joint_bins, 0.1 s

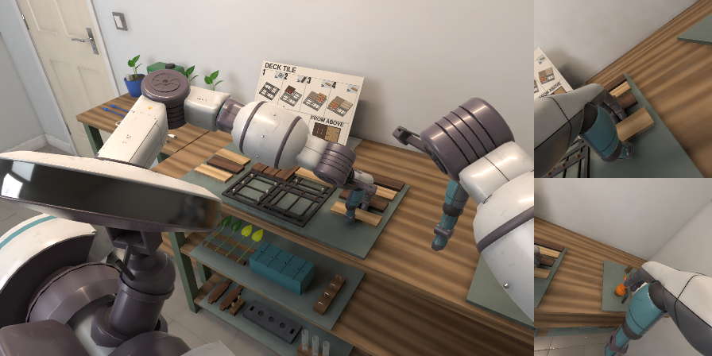R joints 135 61 -65 125 -105 105 -109, 644 -265 277, 0 0 -100, 97 -26 0, 119, tips 21 -14 152, 30 130 154, 6 130 155. L joints 145 32 -114 107 62 -70 92, 804 49 32, 0 1 -100, -99 -15 0, 51, tips 21 -22 153, 30 -93 154, 5 -93 154. Torso joints 271. Base. Camera 56 -382 753, 56 59 -57, 70 -72 -6

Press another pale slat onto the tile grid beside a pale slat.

128 128 128 128 128 128 128 255 128 128 128 128 128 128 128 128 128 128 128 128 128 128 128 128 78 128 126 128 128 131 128 128 130 128 128 128 128 128
